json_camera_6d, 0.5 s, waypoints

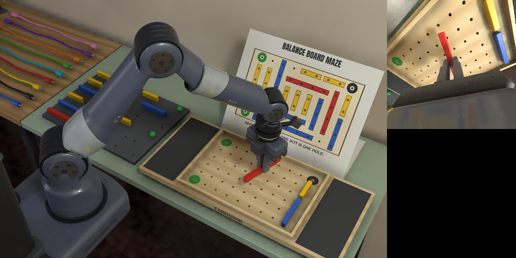R 195 103 1394, 0 73 68, 62 53 -58, 11. Base. Camera 1130, -2 -73 -68
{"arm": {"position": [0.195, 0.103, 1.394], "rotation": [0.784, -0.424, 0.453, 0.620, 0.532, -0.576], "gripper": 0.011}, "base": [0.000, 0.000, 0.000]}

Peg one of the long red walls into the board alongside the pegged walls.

{"arm": {"position": [0.260, 0.145, 1.359], "rotation": [0.580, -0.556, 0.596, 0.815, 0.385, -0.433], "gripper": 0.000}, "base": [0.000, 0.000, 0.000]}
